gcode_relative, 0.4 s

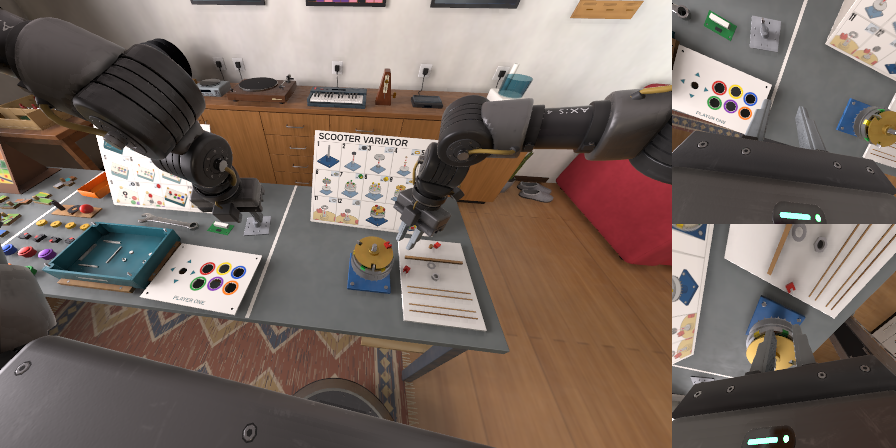R 498 -90 145, -12 11 -99, -70 -71 1, 23. L 424 272 233, 34 7 -94, 21 -98 0, 36. Base. Camera 126 16 592, 65 13 -74, 19 -98 0

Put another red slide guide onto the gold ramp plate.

T1 G91 G1 X-1.3 Y-26.5 Z-36.8 A7.2 B7.2 C13.8 S23.3
T2 G91 G1 X-0.1 Y-0.4 Z0.1
